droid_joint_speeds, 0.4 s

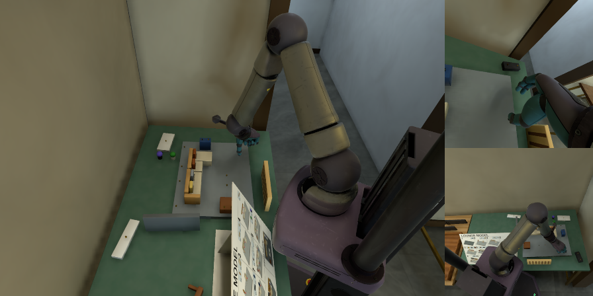R joints 33 47 9 115 91 -40 -31, 396 -267 89, -1 0 -100, -7 -100 0, 54, tips 15 12 124, 24 81 125, 7 81 126, -10 40 66, -21 39 59. Torso joints 795. Base. Camera 112 560 889, 31 -67 -68, -89 -45 4

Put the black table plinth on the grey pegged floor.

[0.33, 0.07, -0.18, -0.24, -0.86, 0.56, -0.21, 0.44, 0.000, 0.000, 0.000, 0.000, 0.000, 0.000, 0.000, 0.000, 0.000, 0.000, 0.000, 0.000, 0.000, 0.000, 0.000, 0.000, 0.000, 0.000, 0.000]
